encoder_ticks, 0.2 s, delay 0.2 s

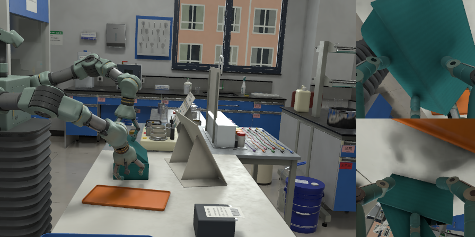R joints 101 36 -128 84 -49 38 25, 598 -137 906, 19 59 -79, -94 34 3, 77, tips 0 -45 146, 39 22 147, -43 24 147. L joints 115 2 -128 66 -70 91 24, 543 14 1013, -14 -1 -99, 99 8 -14, 89, tips 0 53 147, 45 -26 146, -45 -27 147. Torso joints 355. Base. Camera 704 -1581 1389, 6 98 -17, 100 -5 5
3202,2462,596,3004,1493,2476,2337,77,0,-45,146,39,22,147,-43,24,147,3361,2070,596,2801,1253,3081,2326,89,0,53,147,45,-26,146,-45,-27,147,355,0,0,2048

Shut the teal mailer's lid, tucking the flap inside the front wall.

3203,2445,572,3001,1480,2466,2356,61,0,-45,146,38,22,146,-14,16,142,3408,2105,586,3010,1161,2853,2589,66,0,42,145,34,-20,146,-35,-20,146,355,0,0,2048
